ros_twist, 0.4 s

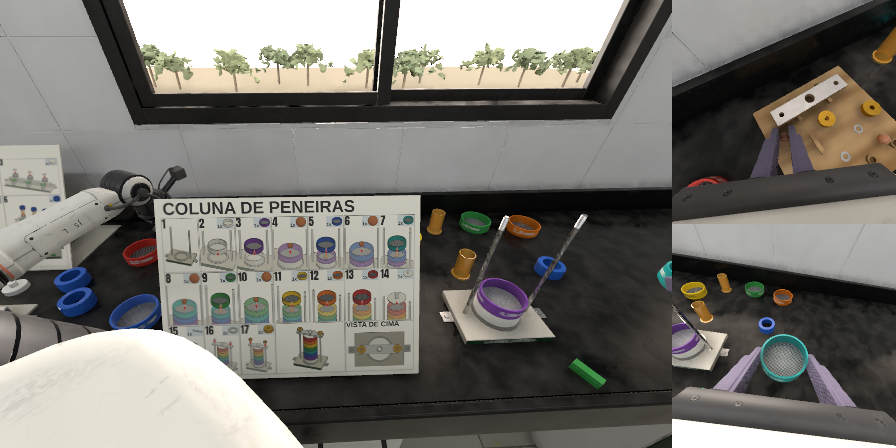R 756 -175 1046, 51 51 -69, 71 -70 0, 81. L 316 702 925, 48 23 -85, 43 -90 0, 17. Base. Head 43 35. Camera 135 60 1367, 60 56 -57, 68 -73 0

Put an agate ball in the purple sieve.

right_twist: {linear: {x: 0.000, y: 0.000, z: 0.000}, angular: {x: 0.00, y: 0.00, z: 0.00}}
right_gripper: {position: 0.076}
left_twist: {linear: {x: 0.002, y: 0.002, z: 0.045}, angular: {x: 0.00, y: 0.00, z: 0.00}}
left_gripper: {position: 0.012}
cmd_vel: {linear: {x: 0.000, y: 0.000}, angular: {z: 0.000}}
head: {pan: 0.00, tilt: 0.00}
